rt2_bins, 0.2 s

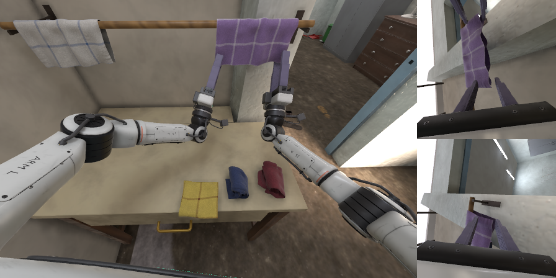R 737 -188 1130, 77 -5 64, 64 8 -76, 50. L 713 30 1120, 76 -22 61, 64 8 -77, 50. Base. Head 6 49. Camera 148 8 1359, 66 7 -75, 10 -100 0

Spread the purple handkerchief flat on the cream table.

0 128 128 128 128 128 128 155 128 128 128 128 128 128 155 128 128 128 128 128
